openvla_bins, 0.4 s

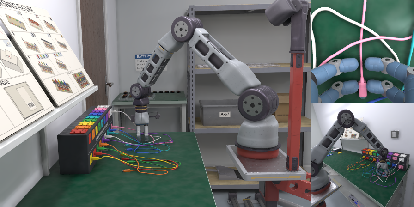R -60 185 1758, 4 98 17, 3 17 -99, 8, tips 18 -13 130, 18 11 130, -18 13 130, -18 -14 130. Base. Camera 476, -2 -99 -17

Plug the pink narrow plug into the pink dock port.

128 129 128 128 128 128 0 128 132 128 128 123 128 128 131 128 128 125 127 128 128 128
